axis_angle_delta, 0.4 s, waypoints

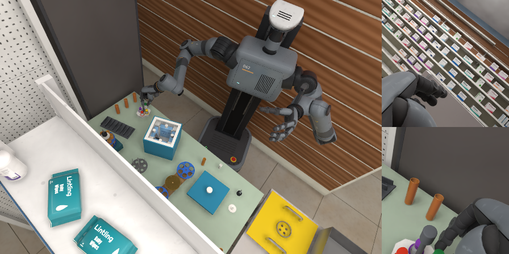R 341 -526 73, 22 -5 -97, -13 -99 2, 3, tips 17 32 124, 24 58 126, 6 44 68, -13 41 60. L 485 82 474, 49 -87 -1, -85 -48 -21, 96, tips 17 13 122, 29 -106 123, 6 -107 125, -18 -107 121. Camera 1035 -56 1049, -56 -14 -82, -40 91 12

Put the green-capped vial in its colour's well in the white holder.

right position: 0.5 -0.3 -0.7; rotation: 0.55 0.21 0.81 0.1; gripper: 0.0; thumb: 0.1 0.6 -0.2; index: -0.1 -0.7 -0.2; middle: 0.0 0.0 0.0; ring: 0.0 0.0 0.0
left position: 0.0 0.0 0.0
